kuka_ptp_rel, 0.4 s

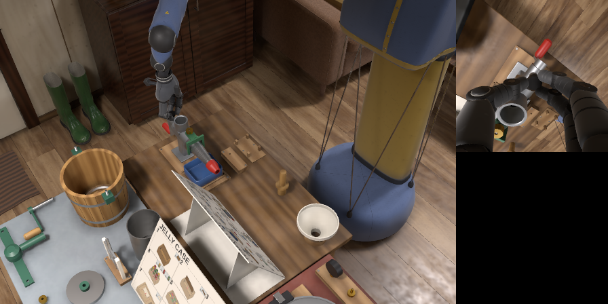R joints 101 41 -121 85 -69 10 -74, 841 -383 195, -4 -2 -100, -89 -46 4, 12, tips 0 -17 175, 15 19 178, -15 17 177. Torso joints 810. Base. Camera 1585 859 1621, -41 -51 -76, -75 66 -3

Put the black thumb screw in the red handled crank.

PTP_REL {A1 -2.55, A2 0.97, A3 4.54, A4 -1.11, A5 -2.69, A6 -1.07, A7 27.48}
GRIP(0.0)
SET_torso({t1 1.8})
